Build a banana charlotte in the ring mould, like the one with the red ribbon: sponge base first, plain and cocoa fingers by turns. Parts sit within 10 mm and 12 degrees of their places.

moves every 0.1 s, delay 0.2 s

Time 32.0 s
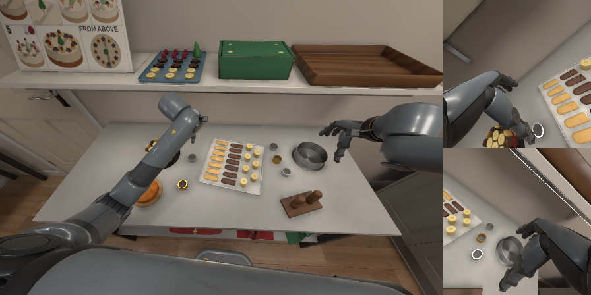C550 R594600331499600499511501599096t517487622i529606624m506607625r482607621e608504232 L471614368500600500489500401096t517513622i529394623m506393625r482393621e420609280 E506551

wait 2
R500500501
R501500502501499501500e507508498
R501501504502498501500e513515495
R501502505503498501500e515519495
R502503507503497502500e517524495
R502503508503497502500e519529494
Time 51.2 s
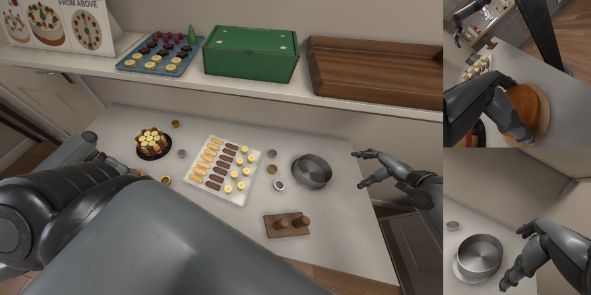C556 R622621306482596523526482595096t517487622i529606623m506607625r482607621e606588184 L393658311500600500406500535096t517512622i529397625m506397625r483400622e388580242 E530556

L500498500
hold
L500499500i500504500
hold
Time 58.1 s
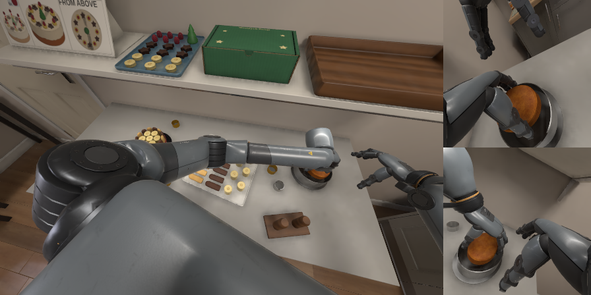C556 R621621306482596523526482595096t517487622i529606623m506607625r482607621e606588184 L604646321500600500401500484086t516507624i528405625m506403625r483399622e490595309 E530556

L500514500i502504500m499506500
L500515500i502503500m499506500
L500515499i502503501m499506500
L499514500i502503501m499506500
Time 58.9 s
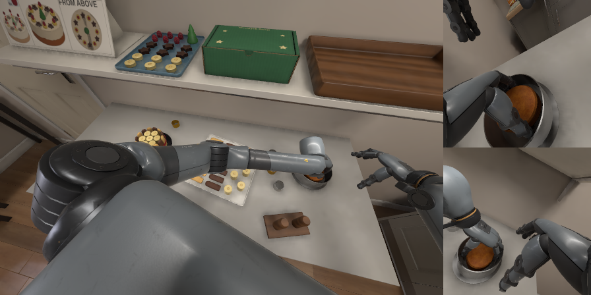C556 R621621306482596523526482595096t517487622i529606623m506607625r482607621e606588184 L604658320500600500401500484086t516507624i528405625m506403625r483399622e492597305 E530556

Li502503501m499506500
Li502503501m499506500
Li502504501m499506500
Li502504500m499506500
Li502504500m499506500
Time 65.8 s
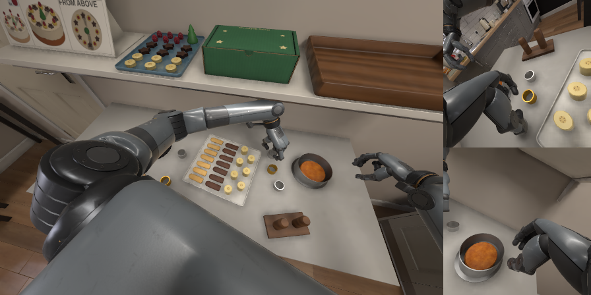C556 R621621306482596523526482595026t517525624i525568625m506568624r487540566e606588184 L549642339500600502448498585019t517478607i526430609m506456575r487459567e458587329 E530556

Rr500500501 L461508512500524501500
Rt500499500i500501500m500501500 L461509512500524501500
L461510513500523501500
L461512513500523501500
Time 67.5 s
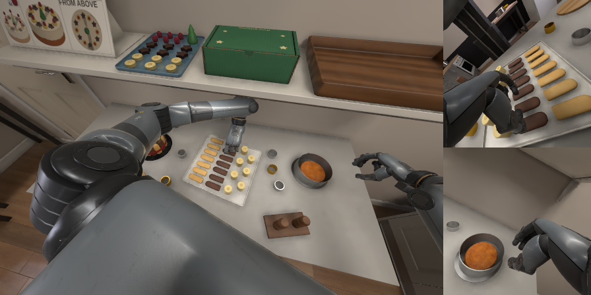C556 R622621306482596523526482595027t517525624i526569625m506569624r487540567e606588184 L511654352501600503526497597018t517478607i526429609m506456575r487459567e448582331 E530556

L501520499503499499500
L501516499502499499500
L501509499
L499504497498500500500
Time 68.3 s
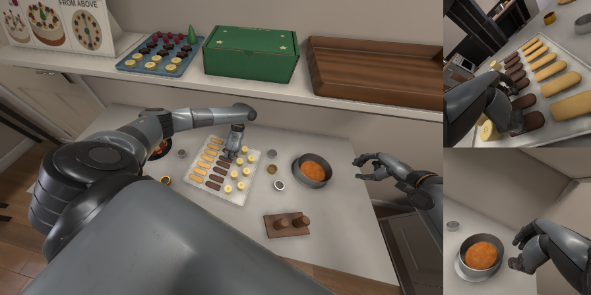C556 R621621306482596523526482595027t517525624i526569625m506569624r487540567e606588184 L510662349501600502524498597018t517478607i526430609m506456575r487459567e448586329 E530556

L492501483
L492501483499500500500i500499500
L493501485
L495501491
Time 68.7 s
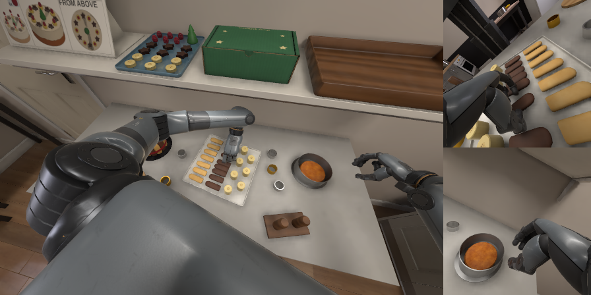C556 R622621306482596523526482595027t517525624i526569625m506569624r487540567e606588184 L507662343500600500525500597018t517478607i526430609m506456575r487459567e443587328 E530556

hold
L501502503499500500500
L503503508
L505503512499500501500
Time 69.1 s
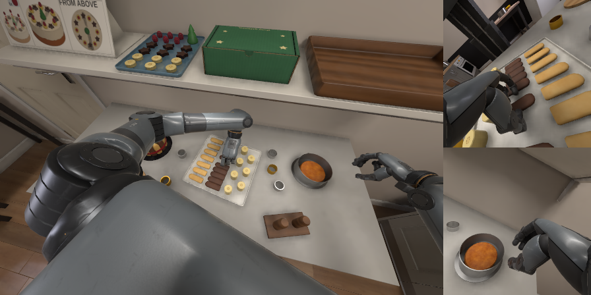C556 R622621306482596523526482595027t517525624i526569625m506569624r487540567e606588184 L506662341500600499525501597018t517478607i526429609m506456575r487459567e442587327 E530556

L506502514499500501500
L505501510499500501500
L502500504498500501500
L500500500495500502500
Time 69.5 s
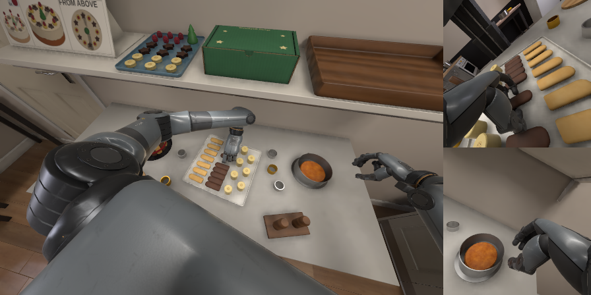C556 R621621305482596523526482595027t517525624i526569625m506569624r487540567e606588184 L508663346498600497524503597019t517478607i526429609m506456575r487459567e448587328 E530556

L499501498493500503500
hold
hold
hold
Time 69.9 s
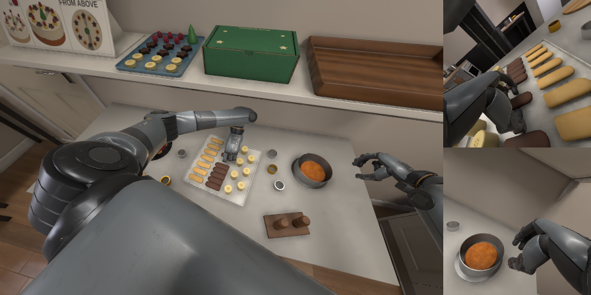C556 R621621306482596523526482595027t517525624i526569625m506569624r487540567e606588184 L508663345495599490524511596018t518478607i526429609m506456575r487459567e452588328 E530556

Lt500501501
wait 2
R496498502501498499500 L499502498505499498500t500495500i500505500
R490496505502496496500 L499503497510499495500
R476490512505491492500 L499503498508500496500i500505500
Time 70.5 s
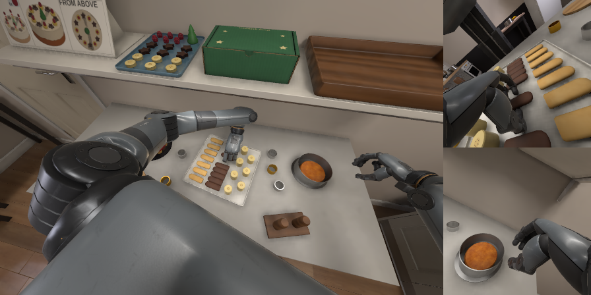C556 R621621306482596523525482595027t517525624i526569625m506569624r487540567e606588184 L508664345496600493524508597017t518477607i526430609m506456575r487459567e450588328 E530556

R463485518509486488500 L499501499i500505500
R456482522512482486500 Lt500503500i500501500
R454482523514481486500 Lt500501500m500500498r500500498
R456482522515481488500 Lt500499499i500502499m500500497r500500497
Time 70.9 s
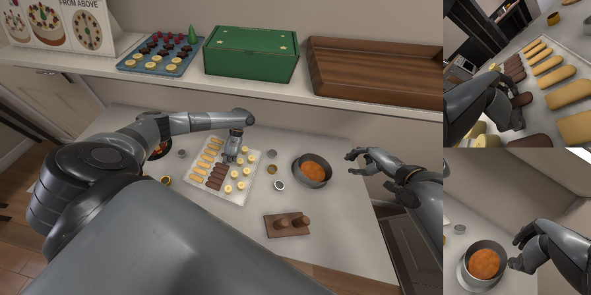C556 R607615313493594532502468595027t517525624i526569625m506569624r487540567e606590186 L508664345500600500524500597013t517475607i526435609m506456575r487459567e446588328 E530556

R460483520514483490500 Lt500498500m500500497r500500497
R473489514510489494500 Li500502500m500500497r500500498
R486495507506494497500
R494498502 L500500500r500500499
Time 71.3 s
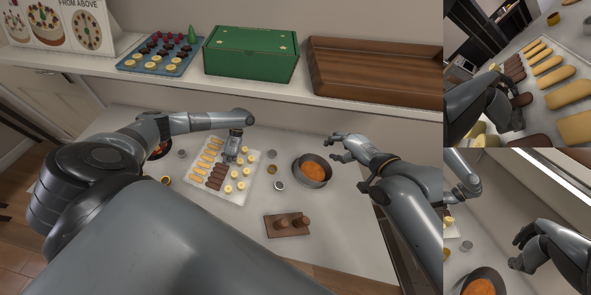C556 R591608322497587549475452584027t517525624i526569625m506569624r487540567e606593191 L508664345500600500524500597012t517474607i526435609m506456571r487459563e446588327 E530556

L500497500
L500489500e495493503
L500480500e493490505
L501478498500498500500
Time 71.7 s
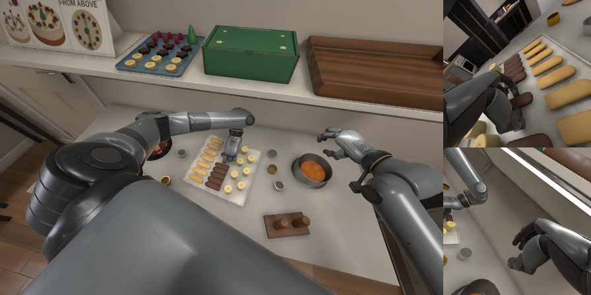C556 R589607323497586551472450582027t517525624i526569625m506569624r487540567e605593191 L508662345500600500524500597012t517474608i526435609m506456570r487459563e445587328 E530556

L504480495501495502500
L512484488501488506500
L521486480501479510500
L529485476501473513500
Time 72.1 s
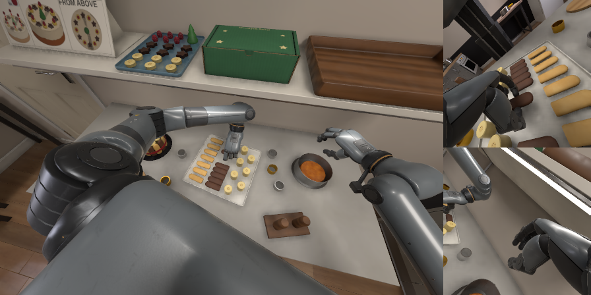C556 R589607323497586551472450582027t517525624i526569625m506569624r487540567e606593191 L509654343498600501518499598012t517474608i526435609m506456570r487459563e443584329 E530556

L532484475499470515500
L534483477497468515500
L535484481496467515500
L538483485494467515500e521499501
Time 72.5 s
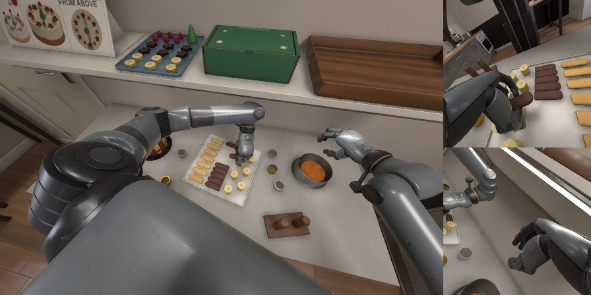C556 R589607323497586551472450582027t517525624i526569625m506569624r487540567e605593191 L523646331476597494472499596012t517474608i526435609m506456570r487459563e450586329 E530556

L539484488492468514500e521498501
L540484491491468512500
L540484493489467511500
L541484497488467509500
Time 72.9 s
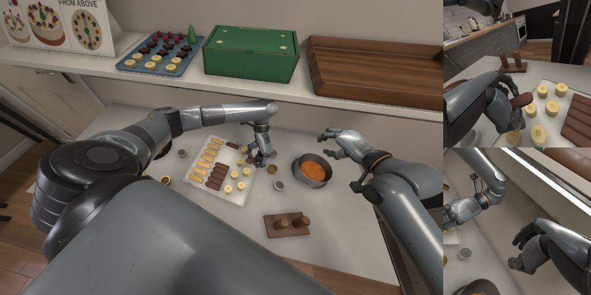C556 R589607323497586551472451582027t517525624i526569625m506569624r487540567e605593191 L537640325465589472434497575012t517474608i526435609m506456570r487459563e459585329 E530556

L542485501487468508500
L543485503486468506500
L545485505486467505500
L546485508485468503500
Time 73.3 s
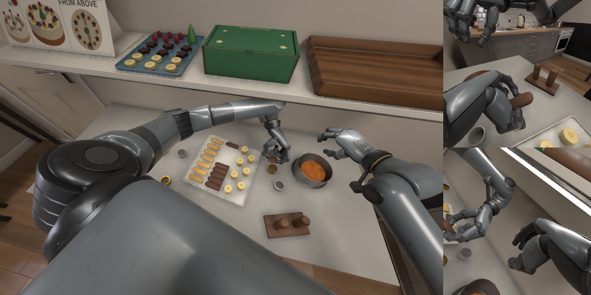C556 R589607323497586551472451582027t517525624i526569625m506569624r487540567e605593191 L559631323477574437405496531012t517474608i526435609m506456570r487459563e466587328 E530556

R500500500 L546485511485468501500e507504496
L545486513486469499500e505504496
L542488513488472498500
L530491510491479498500
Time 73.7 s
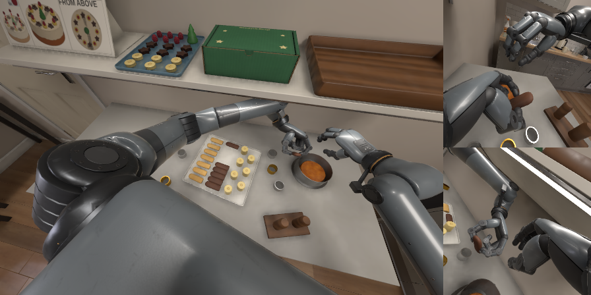C556 R590607323497586551472450582027t517525624i526569625m506569624r487540567e605593191 L577625326504560420401495491012t517474608i526435609m506456570r487459563e470588326 E530556

L516495506495488498500
L506498502
L501500501500498499500
hold
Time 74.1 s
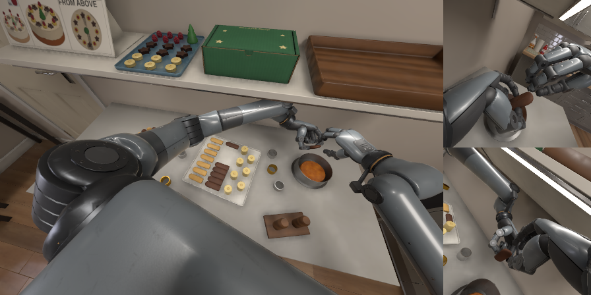C556 R590607323497586551472450582027t517525624i526569625m506569624r487540567e605593191 L590621329527549417406495466012t517474608i526435609m506456570r487459563e472590324 E530556

hold
L500500500
hold
R499500500t500503500i500497500m500498500
R497503501501502500500t500502500i500499500m500499500
R495506503501505501500t500504500i500499500m500499500r500500498
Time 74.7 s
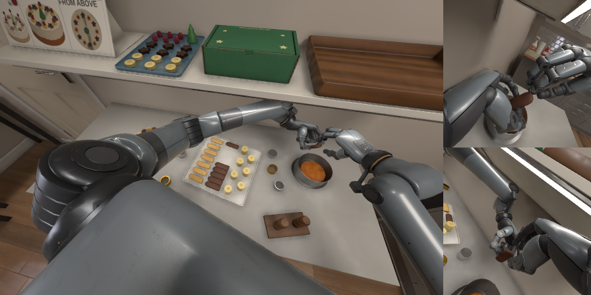C556 R589607323497586551472450582026t517525624i525568625m506569624r487540567e605593191 L590621329528549418406495465012t517474608i526435609m506456570r487459563e472590324 E530556

R495509505t500502500i500498500m500497500r500500499
R497512507t500503500m500499500r500500499
R499511507t500501500m500499500r500500501
R500508505t500502500i500499500m500499500
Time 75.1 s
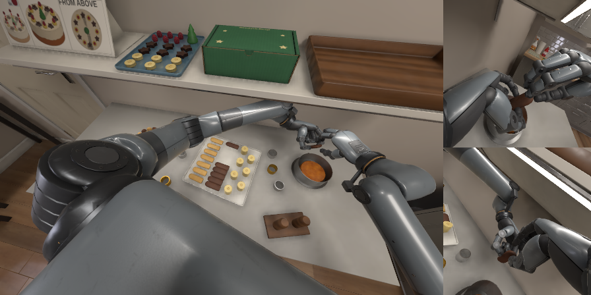C556 R588611325498586552477449583020t517529624i525566625m506566624r487540566e601598193 L590621329528549418406495465012t517474608i526435609m506456570r487459563e472590324 E530556

R500504502t500499500m500498500
hold
hold
R500500500t500503500i500497500m500498500
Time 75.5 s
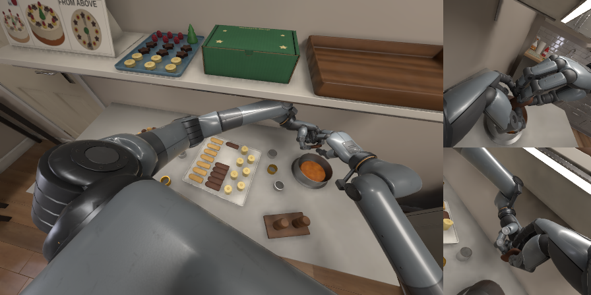C556 R588613326498586552477449583019t517529624i525565625m506564624r487540567e601599194 L590621329528549418406495465012t517474608i526435609m506456570r487459563e472590324 E530556

Rt500505500i500495500m500495500
Rt500505500i500495500
Rt500505500i500495500m500495500
Rt500504500i500495500m500495500
Rt500499500i499494500m500499500
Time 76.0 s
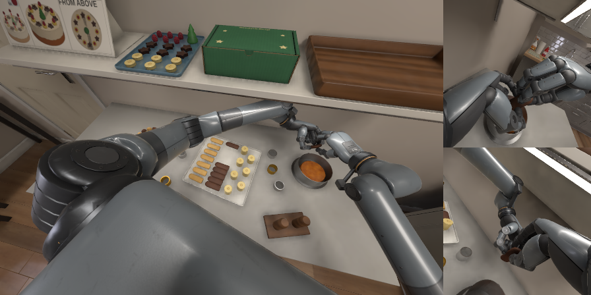C556 R588613326498586552477449583010t517533624i525560625m506560624r487540567e601599194 L590621329528549418406495465012t517474608i526435609m506456570r487459563e472590324 E530556

Rt500503499i500499499r500500499
Rm500500499r500500498
Rr500500497 Lt501499499
hold
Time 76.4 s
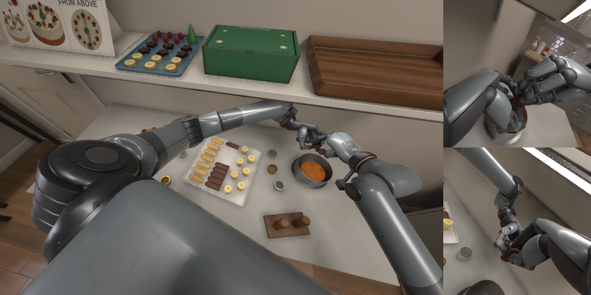C556 R588613326498586552477449583009t517533624i524558625m506559625r487540566e601599194 L590621329528549418406495465012t517474608i526435609m506456570r487459563e472590324 E530556

hold
Li500501500
Lt499500500i500501500
Lt500501500i500499500
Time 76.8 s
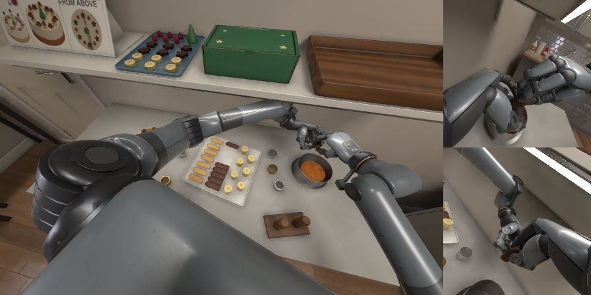C556 R588613326498586552477449583009t517534624i525559624m506559624r487540564e601599194 L590621329528549418406495465012t518474607i526435609m506456570r487459563e472590324 E530556

Lt500502500i500498500
Lt500503501i500497500
Lt500504500i500497500
Li500497500m500500501r500500501
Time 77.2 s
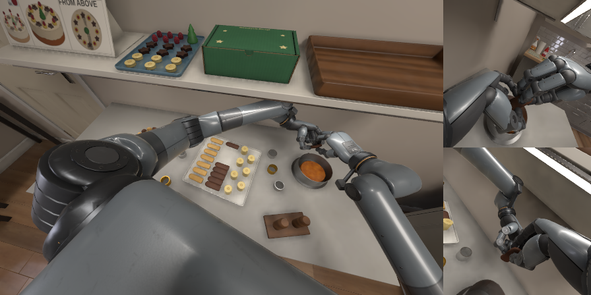C556 R588613326498586552477449583009t517534624i525559624m506559624r487540564e601599194 L590621329528549418406495465014t517475607i526433609m506456570r487459562e472590324 E530556

Lt500501500m500500503r500500502
Lm500500503r500500503
Lm500500503r500500503
R500499499 L499498503
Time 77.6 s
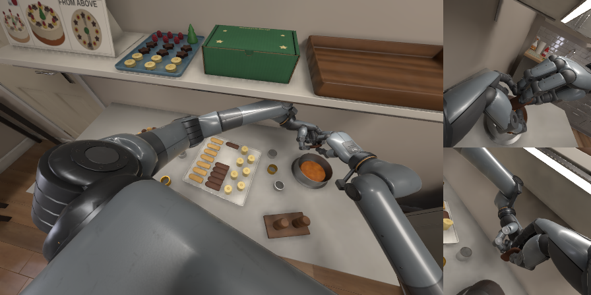C556 R588613326498586552477449583009t517534624i525559624m506559624r487540564e601599194 L590621329528549418406495465019t517479608i526430609m506456572r487459564e472590324 E530556

R500499497 L497495510
R503499494500502500500 L490496512502504501500m500500501
R506499492498504500500 L480502508505510502500
R511504497494510501500 L468511502509518501500
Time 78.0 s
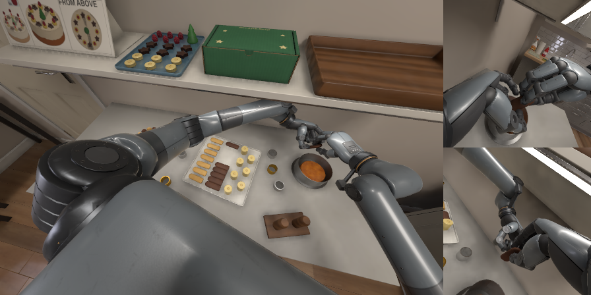C556 R589613325499586552478449583009t517534624i525559624m506559624r487540564e600599193 L588620332526551418406495468019t517478608i526430609m506456574r487459566e472589325 E530556

R519513508489518502500 L455519497512526501500
R526519518485524503500 L445524494515531501500
R529522523484527505500 L442525493516534499500
R529523523484528506500 L441524492516535497500e483496505
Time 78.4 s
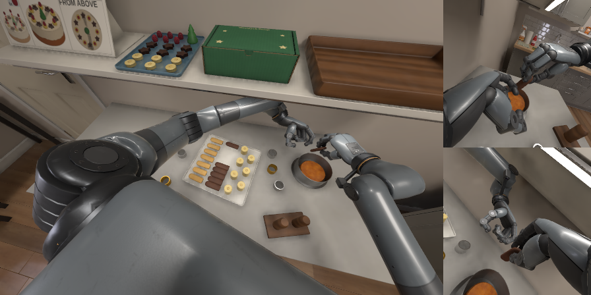C556 R597618327507592538500462593009t517534624i525559624m506559624r487540564e595606201 L568628332497565424400496501019t517478608i526430609m506456575r487459566e469587327 E530556

R528522521485527507500 L441522490515535495500
R523516516489522506500 L440520489514534493500
R514510509494513504500 L439519489514534491500
R506504504497506501500 L438518490513535490500
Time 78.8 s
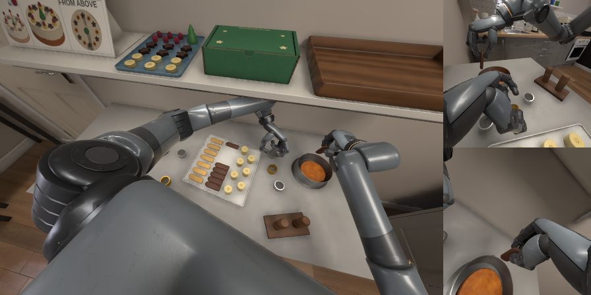C556 R608627334507598516535483592009t517534624i525559624m506559624r487540564e591608219 L545637330472580446410498544019t517478608i526430609m506456575r487459566e458587328 E530556

R502500501499502500500 L439516489511534489500
R500500500 L438515489509534487500
L436514490507535486500e452491493
L436512491505534485500
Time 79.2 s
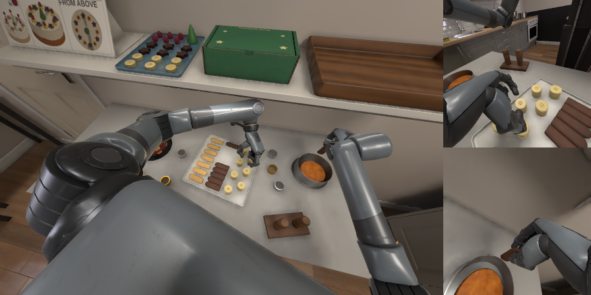C556 R611629336505599511544488589009t517534624i525559624m506559624r487540564e591608222 L519645327468592479442499582019t517478608i526430609m506456575r487459566e439587326 E530556

L437511491503534485500
L438509491501533485500
L440507492499532485500
L451505494498526488500
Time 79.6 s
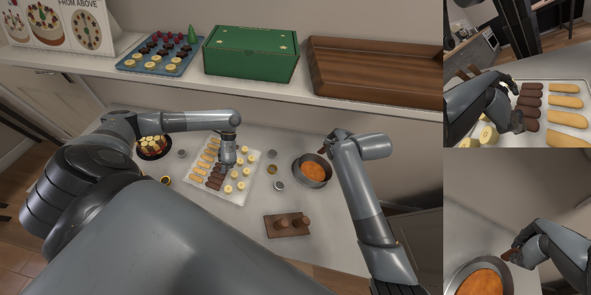C556 R610629336505599512543487589009t517534624i525559624m506559624r487540564e591608222 L492650324484599498490500599019t517478608i526430609m506456575r487459566e418580321 E530556

L469504496499517493500
L486502499499508497500
L495500500
L499500500
